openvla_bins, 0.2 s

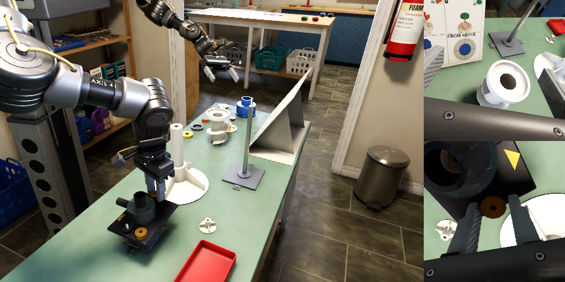R -150 139 767, -3 86 51, -73 -37 58, 33. L 53 -256 1172, 41 78 -48, -83 10 -54, 110. Base. Camera 1356, 2 -86 -51

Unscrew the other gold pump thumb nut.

129 128 127 124 200 171 76 128 128 128 128 128 128 255 128 128 128
